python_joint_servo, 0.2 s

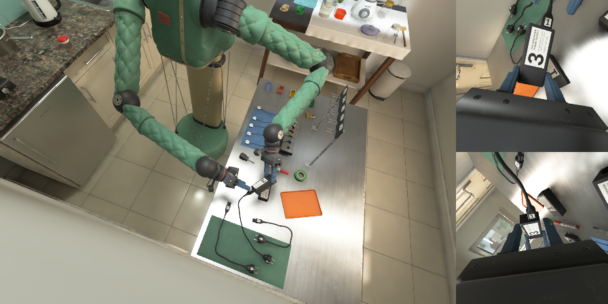R joints 58 -14 -82 67 -94 38 86, 613 595 141, -15 85 -51, -46 -52 -72, 44. L joints -46 57 32 126 -155 54 -21, 530 685 142, 67 31 -67, -47 -52 -72, 49. Torso joints 834. Camera 942 601 1041, -44 -14 -88, -41 91 6
right.servo_j([1.005, -0.252, -1.423, 1.165, -1.641, 0.667, 1.497])
right.gripper.move(0.044)
left.servo_j([-0.810, 1.002, 0.565, 2.195, -2.711, 0.941, -0.375])
left.gripper.move(0.049)
torso.move(0.834)

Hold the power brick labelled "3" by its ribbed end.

right.servo_j([0.998, -0.275, -1.421, 1.119, -1.632, 0.667, 1.478])
left.servo_j([-0.811, 0.999, 0.567, 2.196, -2.712, 0.936, -0.375])
left.gripper.move(0.040)
